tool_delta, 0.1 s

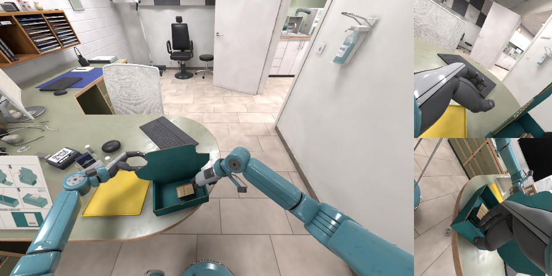R -10 549 282, -5 97 24, -98 0 -18, 29, tips 14 24 124, 20 68 125, 3 69 124. L -275 498 361, 93 34 14, 15 1 -99, 36, tips 15 -21 124, 21 -72 126, 4 -72 126. Base. Camera 1375, 0 70 72, 100 0 0

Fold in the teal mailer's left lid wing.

R498523487501509521506t501497501i501504500m501503500 L493500498503500498501t500501500i500500500m500500500 B500500500
